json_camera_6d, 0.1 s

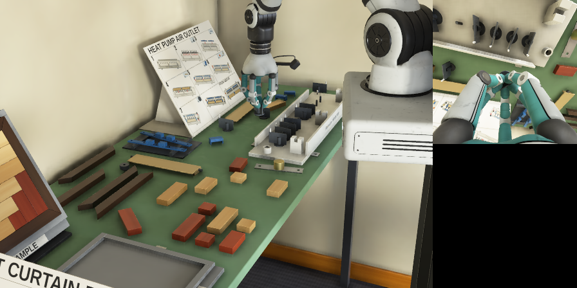R 126 -121 1714, 2 92 39, -92 17 -36, 9, tips 0 -12 146, 11 -5 146, 7 11 146, -7 11 145, -12 -5 145. Base. Camera 688, -3 -92 -40
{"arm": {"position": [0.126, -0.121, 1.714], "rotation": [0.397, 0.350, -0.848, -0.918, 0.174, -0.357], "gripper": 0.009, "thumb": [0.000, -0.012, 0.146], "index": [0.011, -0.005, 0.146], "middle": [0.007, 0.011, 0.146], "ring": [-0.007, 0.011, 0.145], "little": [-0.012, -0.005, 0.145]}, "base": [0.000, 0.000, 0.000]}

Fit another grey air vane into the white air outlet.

{"arm": {"position": [0.183, -0.136, 1.748], "rotation": [0.668, 0.277, -0.691, -0.744, 0.285, -0.605], "gripper": 0.000, "thumb": [0.000, -0.011, 0.146], "index": [0.008, -0.003, 0.144], "middle": [0.006, 0.008, 0.144], "ring": [-0.006, 0.008, 0.144], "little": [-0.010, -0.003, 0.144]}, "base": [0.000, 0.000, 0.000]}
